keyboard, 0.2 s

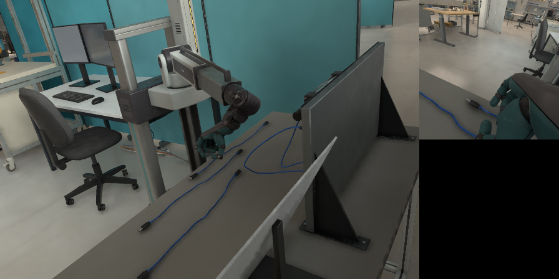R -86 536 1008, -25 88 -40, -84 0 54, 10, tips 17 27 104, 17 69 105, 6 36 87, -8 31 78, -18 32 71. Base. Camera 592, -6 42 91, 99 15 0

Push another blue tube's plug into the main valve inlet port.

> a22 f14 w4 e5 x1
